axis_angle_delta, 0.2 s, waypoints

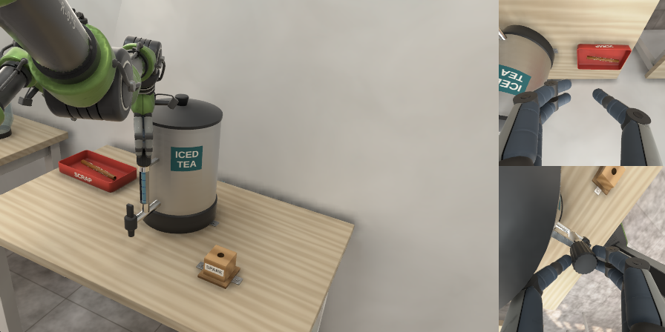R 482 301 276, -9 -19 -98, -41 -89 21, 29, tips 0 -23 144, 12 23 147, -12 22 146. L 389 543 308, 50 21 -84, -33 94 4, 31, tips 0 25 145, 12 -24 146, -12 -24 147. Base. Camera 60 -545 724, 60 65 -46, 76 -64 10

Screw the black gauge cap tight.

right position: -0.2 0.0 0.0; rotation: -0.08 0.01 1.00 40.8; gripper: 3.5; thumb: 0.0 -0.2 0.0; index: 0.0 0.3 0.0; middle: 0.0 0.3 0.0
left position: 0.0 0.0 0.0; gripper: 3.1; thumb: 0.0 0.0 0.0; index: 0.0 0.0 0.0; middle: 0.0 0.0 0.0
base: 0.0 0.0 0.0
